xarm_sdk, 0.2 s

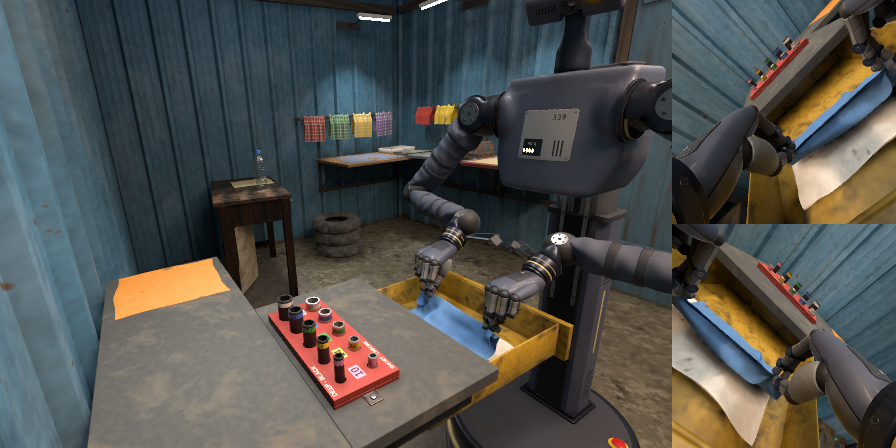R 380 -104 767, 37 0 -93, 91 17 37, 0, tips 17 34 123, 23 48 124, 7 44 124, -10 43 56, -22 41 51. L 380 81 765, 37 0 -93, -91 19 -36, 0, tips 16 -40 123, 23 -50 126, 5 -38 120, -10 -43 56, -22 -42 51. Base. Camera 973 496 1207, -47 -84 -29, -86 50 -5
right.set_servo_cartesian([380.4, -104.3, 766.7, 158.4, 3.6, 99.2])
right.set_gripper_position(0)
right.move_thumb(17.0, 33.6, 123.5)
right.move_index(23.3, 48.1, 124.1)
right.move_middle(7.0, 44.4, 124.4)
right.move_ring(-10.0, 43.4, 55.6)
right.move_little(-21.7, 41.5, 50.9)
left.set_servo_cartesian([379.8, 81.2, 764.8, -158.8, 3.9, -100.0])
left.set_gripper_position(0)
left.move_thumb(16.2, -40.2, 122.9)
left.move_index(23.5, -50.1, 125.6)
left.move_middle(5.0, -37.8, 120.4)
left.move_ring(-9.8, -43.5, 55.5)
left.move_little(-21.7, -41.6, 50.8)
base.move(0.0, 0.0, 0.0)

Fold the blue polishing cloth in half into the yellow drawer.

right.set_servo_cartesian([373.9, -104.5, 754.5, 159.1, 3.5, 99.2])
right.move_thumb(16.9, 50.4, 117.1)
right.move_index(21.6, 42.1, 120.8)
right.move_middle(4.8, 37.3, 120.4)
right.move_ring(-10.2, 43.7, 55.3)
right.move_little(-21.3, 41.5, 50.9)
left.set_servo_cartesian([373.3, 80.9, 752.6, -159.5, 3.9, -100.1])
left.move_thumb(17.6, -56.0, 116.5)
left.move_index(19.8, -37.5, 120.6)
left.move_middle(5.0, -37.0, 119.4)
left.move_ring(-10.1, -43.1, 55.6)
left.move_little(-21.0, -40.8, 51.3)
base.move(-0.2, 0.0, 0.0)
